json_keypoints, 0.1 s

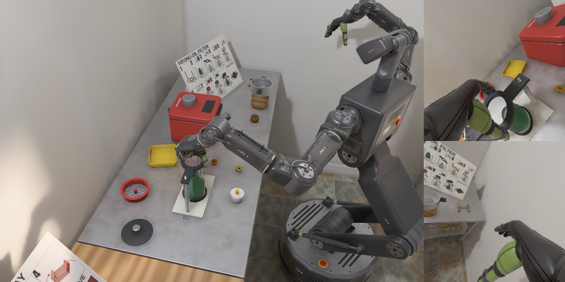R 402 -309 345, 0 0 -100, 99 -16 0, 96, tips 15 -12 123, 21 106 124, 4 106 125, -13 107 122, -28 104 102. L 335 665 194, 2 -1 -100, -94 -34 -2, 83, tips 14 4 125, 23 -94 126, 6 -95 126, -10 -43 56, -22 -41 51. Base. Camera -385 1221 1049, 57 -51 -65, -67 -74 0
{"right": {"points": [402.2, -309.7, 465.5, 344.4, -300.3, 345.7, 458.9, -318.5, 345.2], "thumb": [15.0, -12.0, 123.1], "index": [21.1, 105.7, 124.2], "middle": [4.0, 106.3, 125.3], "ring": [-12.5, 106.7, 121.6], "little": [-28.1, 104.4, 102.2]}, "left": {"points": [332.8, 666.1, 314.4, 286.5, 647.3, 193.6, 384.0, 682.1, 195.2], "thumb": [14.4, 3.8, 125.1], "index": [22.8, -94.5, 125.8], "middle": [6.0, -94.8, 125.6], "ring": [-10.2, -43.0, 56.1], "little": [-21.8, -41.4, 50.9]}, "base": [0.0, 0.0, 0.000]}

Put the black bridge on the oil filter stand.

{"right": {"points": [402.2, -309.7, 465.4, 344.4, -300.4, 345.7, 459.0, -318.5, 345.2]}, "left": {"points": [332.7, 666.6, 313.1, 293.4, 650.2, 192.5, 376.9, 680.0, 193.8], "thumb": [11.5, -26.2, 126.1], "index": [22.1, -75.1, 126.2], "middle": [6.4, -78.7, 124.0], "ring": [-10.6, -42.5, 55.7], "little": [-21.4, -41.4, 50.8]}}
